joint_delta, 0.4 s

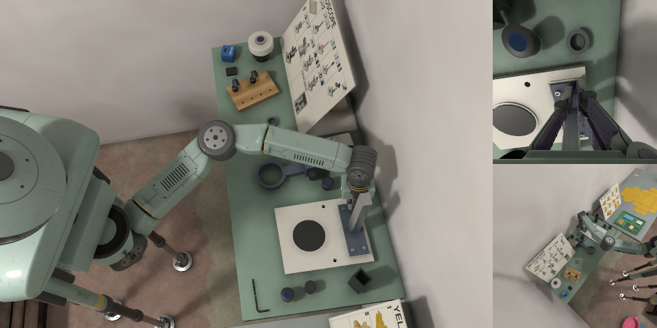R joints -60 103 100 66 70 83 -106, 806 274 52, 5 -8 -100, 98 20 3, 6. Torso joints 599. Base. Camera 708 -187 1295, -18 39 -90, 97 21 -10

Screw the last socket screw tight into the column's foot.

R497479469495528523927509 B500500500
